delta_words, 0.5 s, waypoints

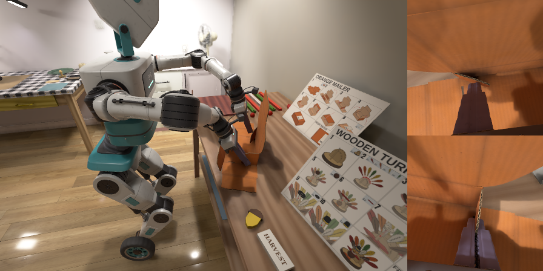R 186 566 640, 58 81 -9, -15 0 -99, 3. L 228 520 823, 40 91 -7, -19 1 -98, 0. Base. Camera 585, 0 56 83, 100 0 0

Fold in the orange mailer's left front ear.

R right 2 down 24 near 1 tipaway 1 tipleft 1 open 1 L left 85 up 37 away 67 tipaway 2 tipleft 14 B500500500
